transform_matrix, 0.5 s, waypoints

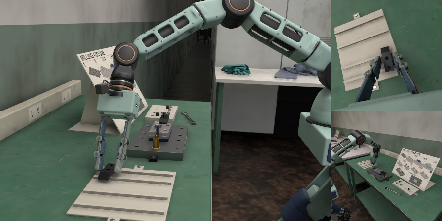R 641 286 38, 4 49 -87, 100 -7 0, 36. Base. Camera 413 1092 387, 11 -96 -25, -99 -12 3
matrix: 0.064 0.997 0.035 0.641 0.870 -0.073 0.487 0.286 0.488 -0.001 -0.873 0.038; gripper: 0.036
base: 0.000 0.000 0.000

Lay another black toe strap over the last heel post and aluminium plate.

gripper: 0.015
